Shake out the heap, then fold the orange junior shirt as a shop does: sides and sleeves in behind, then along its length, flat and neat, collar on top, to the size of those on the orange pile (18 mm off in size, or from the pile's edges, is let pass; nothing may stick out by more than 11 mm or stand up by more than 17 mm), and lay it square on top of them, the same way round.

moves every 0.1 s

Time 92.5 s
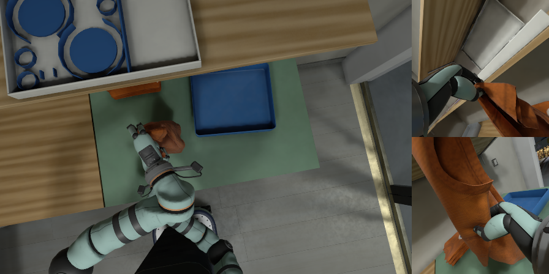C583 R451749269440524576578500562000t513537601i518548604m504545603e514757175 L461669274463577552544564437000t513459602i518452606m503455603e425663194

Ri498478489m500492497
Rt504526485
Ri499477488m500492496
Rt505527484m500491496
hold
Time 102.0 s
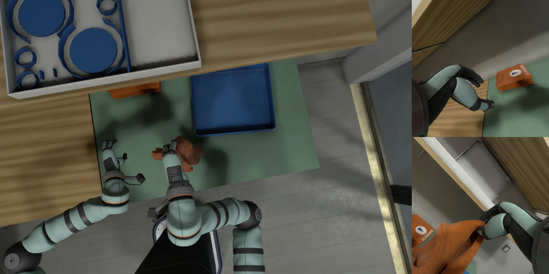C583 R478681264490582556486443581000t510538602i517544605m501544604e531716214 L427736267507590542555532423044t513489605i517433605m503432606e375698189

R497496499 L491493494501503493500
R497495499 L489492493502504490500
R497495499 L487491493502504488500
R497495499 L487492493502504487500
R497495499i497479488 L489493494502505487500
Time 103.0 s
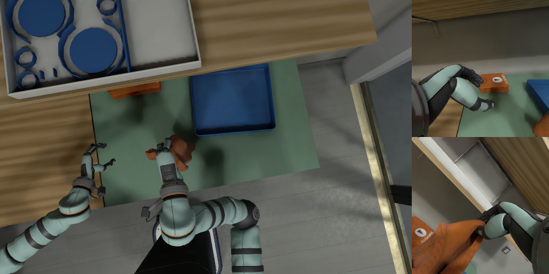C583 R474678265490582556486443581000t510538602i518543605m501544604e529713215 L419732263553573543552513415044t513489605i517432605m503432606e355699172

R498496499 L498503495503505488500
R499496499m503489494 L499503494503506487500
R499496499 L500504494503506487500
R499497499 L500506494503505488500
R499497499t506529482 L501507494503505488500
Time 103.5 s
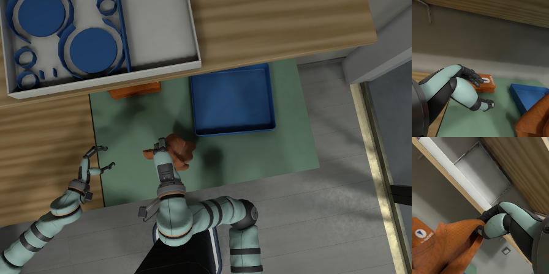C583 R473677265490582556486443581000t512538602i519543605m506545605e528712216 L418734260573556540545506411044t513489605i517432605m503432606e351705165

R500497499 L502508494503505487500
R500497499 L502510493503505487500
R500497499 L502511493503505488500
R500497499 L503510493502505489500
L503509494502504492500
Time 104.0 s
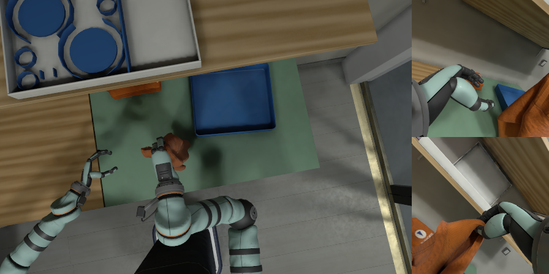C583 R472677265490582556486443581000t512538603i519543605m507545605e527711216 L420740257587536534537501407044t513489605i517432605m503432606e351715159

L503506496502503494500
L502503497501502496500
hold
hold
hold
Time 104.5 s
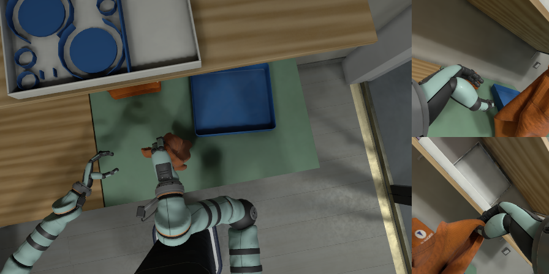C583 R472677265490582556486443581000t512538603i519543605m507545605e527711216 L420742256589531533534500406044t513489605i517432605m503432606e351718158

hold
hold
R502498499 L502499500
hold
hold
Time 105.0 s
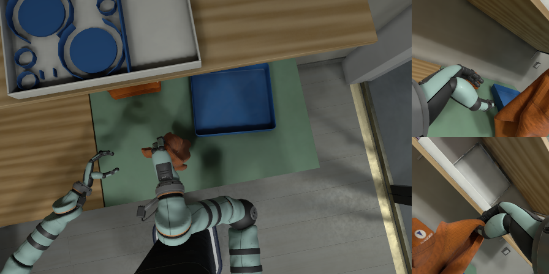C583 R472676265490582556486443581000t512538603i519543605m507545605e527711216 L420742256589531533534500406044t513489605i517432605m503432606e351718158

hold
hold
hold
hold
R502498498
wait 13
L501498498
hold
L504497499500500499500
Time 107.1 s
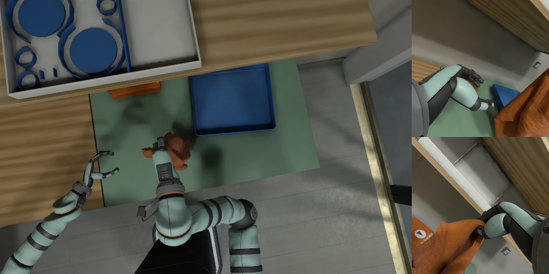C583 R473676265490582556486443581000t512538603i519543605m507546606e527711216 L420742256589531533534500406044t513489605i517432605m503432606e351718158

L507496499500501499500
L510494499501502499500
L513493499501502498500t500499500
L516493500501503498500
L518493500501503498500i500501500m500501500
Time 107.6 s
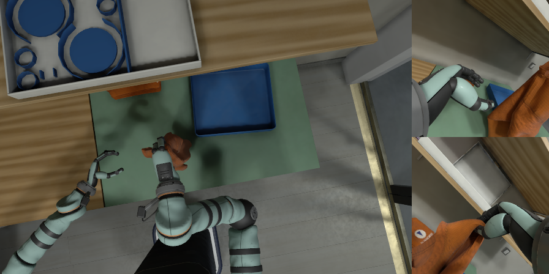C583 R473676265490582556486443581000t512538603i519543605m507545606e527711216 L426739256591528530531500405044t513489605i517432605m503432606e353719160

L519493500501503498500
L519493500501503497500
L518494500500503497500
L518494500500503498500t500499500
L519495501501504498500
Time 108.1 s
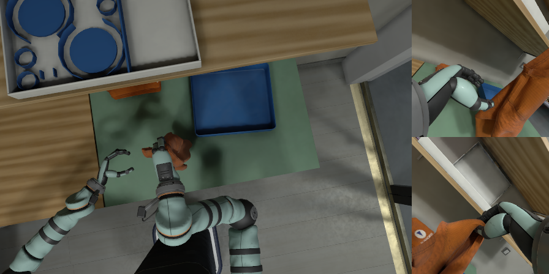C583 R473676265490582556486443581000t512538603i519543605m507545606e527711216 L436736257594523525526499403042t513488605i517433605m503433606e357720165

L519496501501504497500m500501500
L518497501501503497500i500501500
L518497501501503498500t500499500
L519497501501503498500
L518498501501502498500
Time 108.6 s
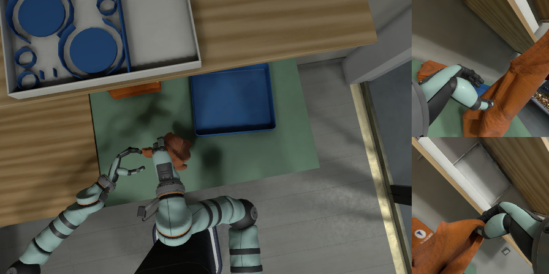C583 R473676265490582556486443581000t512538603i519543605m507545605e527711216 L446735258597518519519500402041t513487605i517434605m504434606e363722170

L518499500
L519500500
L519501501
L518502501
L518501502
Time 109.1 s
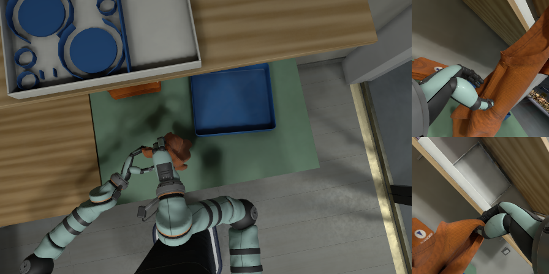C583 R473676265490582556486443581000t512538603i519543605m507545605e527711216 L456736259597517518518500402040t513487605i517434605m504434606e370727173

L518501503
L518501505
L517500506e514499511
L515500505e512497510
L513500504e512500507
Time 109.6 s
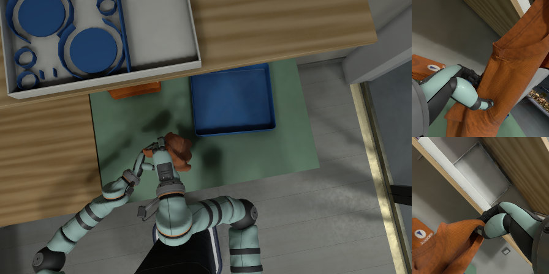C583 R473676265490582556486443581000t512538603i519543605m507545606e527711216 L466738262597517518518500402040t513487605i517434605m504434606e378729177

L510500503e510501505
L506500502e507500504
Le504500502
hold
hold
